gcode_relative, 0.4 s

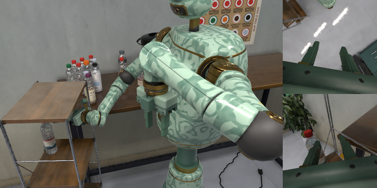R 554 -321 1152, 72 -68 -17, -68 -73 4, 44. L 252 289 1429, -1 1 -100, -47 88 1, 50. Base. Camera 425 821 1839, -21 -86 -47, -97 25 -3

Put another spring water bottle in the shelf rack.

T1 G91 G1 X-112.4 Y-8.9 Z6.1 A-3.6 B-4.2 C-18.3 S44.5
